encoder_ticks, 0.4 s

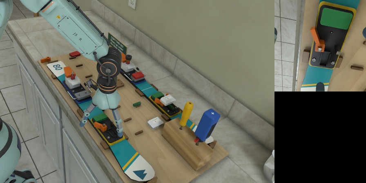R joints 33 12 116 6 46 -18, 336 -223 86, -1 0 -100, 95 -32 -1, 142, tips 0 -81 147, 69 40 147, -70 41 147. Torso joints 279. Base. Camera -25 -763 750, 53 58 -62, 80 -59 13
2424,2184,3373,2111,2569,1842,142,0,-81,147,69,40,147,-70,41,147,279,0,0,2048

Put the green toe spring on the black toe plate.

2422,2181,3367,2110,2577,1839,133,0,-69,147,59,35,147,-60,35,147,279,0,0,2048
